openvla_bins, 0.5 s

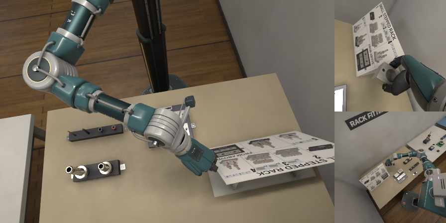R 97 145 616, 5 37 93, 86 46 -23, 50, tips 15 15 125, 23 80 125, 6 80 125, -10 43 56, -22 42 51. Base. Camera 869, -5 -37 -93

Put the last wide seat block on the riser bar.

139 74 147 132 154 193 92 128 128 128 128 128 128 128 128 128 128 128 128 128 128 128 128 128 128
